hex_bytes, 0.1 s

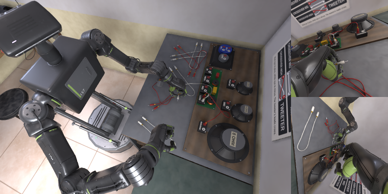R 57 584 121, 76 64 8, -20 12 97, 10, tips 17 29 106, 18 65 107, 6 44 74, -10 40 66, -21 39 60. L 128 773 397, 8 94 -33, -98 13 12, 0, tips 18 -35 106, 19 -55 107, 7 -44 67, -10 -40 59, -21 -40 53. Base. Camera 807, -8 88 46, 100 9 0

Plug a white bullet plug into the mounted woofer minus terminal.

800800800800800800E3D8008008008008008008008008008008008008008008008BD74B73087C749927FFF800800800800800800800800800800800800800800800800800800
